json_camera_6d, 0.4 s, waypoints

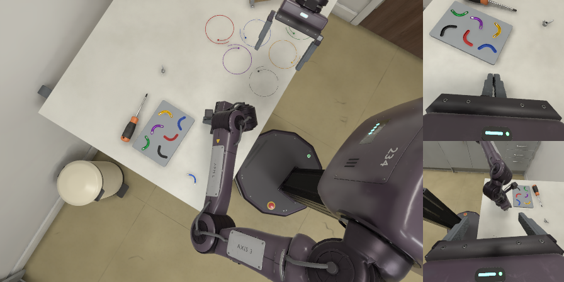R 177 -224 643, -37 71 61, -90 -43 -5, 110. L -17 -76 900, -56 -4 83, 20 -98 9, 4. Camera 940, 0 -9 -100
{"right": {"position": [0.177, -0.224, 0.643], "rotation": [-0.224, 0.565, -0.794, -0.902, -0.428, -0.050], "gripper": 0.110}, "left": {"position": [-0.017, -0.076, 0.900], "rotation": [-0.807, -0.211, -0.552, 0.195, -0.977, 0.087], "gripper": 0.004}}

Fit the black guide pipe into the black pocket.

{"right": {"position": [0.176, -0.224, 0.643], "rotation": [-0.225, 0.567, -0.793, -0.902, -0.428, -0.050], "gripper": 0.110}, "left": {"position": [-0.080, -0.037, 0.875], "rotation": [-0.664, -0.539, -0.519, 0.592, -0.803, 0.077], "gripper": 0.000}}
